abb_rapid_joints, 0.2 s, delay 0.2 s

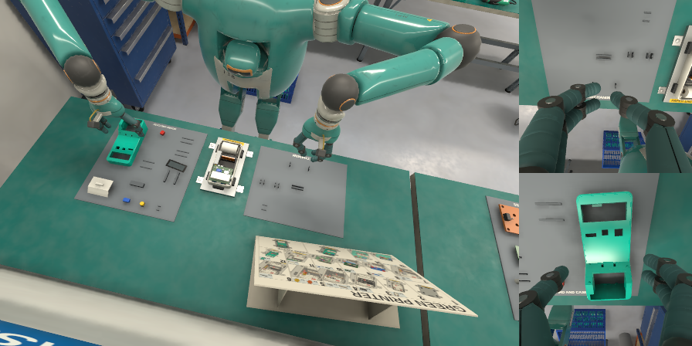R joints 105 91 -100 119 -85 67 -46, 413 -332 72, 0 0 -100, 6 -100 0, 95, tips 0 -57 145, 12 56 146, -12 55 147. L joints 105 86 -79 122 -77 84 -31, 411 261 168, 0 -1 -100, 0 -100 1, 12, tips 0 15 146, 12 -14 147, -12 -14 147. Torso joints 441. Base. Camera 815 156 761, -46 -3 -89, -21 98 8
T_ROB_R: MoveAbsJ [105.0,90.8,-100.1,118.8,-85.2,67.2,-45.5], vmax, fine, tool0;
T_ROB_R: g_MoveTo 95.3;
T_ROB_R: Set_thumb [0.0,-56.9,145.5];
T_ROB_R: Set_index [11.5,55.6,146.4];
T_ROB_R: Set_middle [-11.5,55.4,146.5];
T_ROB_L: MoveAbsJ [105.3,86.2,-79.2,121.7,-76.9,83.9,-31.5], vmax, fine, tool0;
T_ROB_L: g_MoveTo 11.9;
T_ROB_L: Set_thumb [0.0,14.9,145.5];
T_ROB_L: Set_index [11.5,-14.1,146.7];
T_ROB_L: Set_middle [-11.5,-14.0,146.6];
Set_torso [441.2];
Set_base [0.0,0.0,0.0];

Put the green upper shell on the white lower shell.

T_ROB_R: MoveAbsJ [104.7,91.3,-100.2,118.8,-85.7,66.7,-45.8], vmax, fine, tool0;
T_ROB_R: g_MoveTo 96.0;
T_ROB_R: Set_thumb [0.0,-57.5,145.2];
T_ROB_R: Set_index [11.5,56.2,146.1];
T_ROB_R: Set_middle [-11.5,55.8,146.5];
T_ROB_L: g_MoveTo 12.0;
T_ROB_L: Set_thumb [0.0,14.8,145.4];
T_ROB_L: Set_index [11.5,-14.4,147.0];
T_ROB_L: Set_middle [-11.5,-13.5,146.7];
Set_base [0.0,-0.1,0.0];
